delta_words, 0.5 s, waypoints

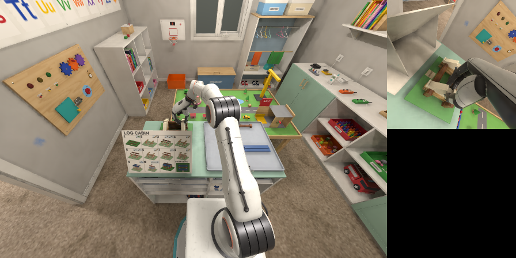R -82 691 696, 12 99 0, -99 12 2, 17, tips 21 48 177, 33 86 178, 9 86 178, -15 61 80, -31 59 72. Base. Head 0 48. Camera 842, 0 74 67, 100 0 0

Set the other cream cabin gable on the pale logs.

R right 1 up 2 tipnear 1 cw 1 close 15t501517495i500492497m500492497r500500500l501500500 B500500500 E499500
